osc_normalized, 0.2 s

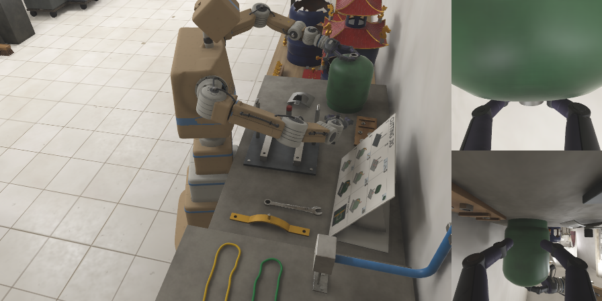R 585 -11 72, 38 85 -37, -91 41 0, 44, tips 0 -31 146, 0 30 146. L 676 197 259, 75 -63 -21, 64 76 0, 33, tips 0 30 146, 0 -20 145. Base. Camera 100 -1340 1066, -2 76 -65, 100 -2 -6

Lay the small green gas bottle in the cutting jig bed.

[0.002, -0.003, -0.002, 0.000, 0.000, 0.000, 0.30, 0.000, 0.000, 0.000, 0.000, 0.000, 0.000, 0.001, -0.002, 0.000, 0.000, 0.000, 0.000, 0.18, 0.000, 0.061, 0.003, 0.000, -0.077, 0.006, 0.000, -0.001, -0.001]
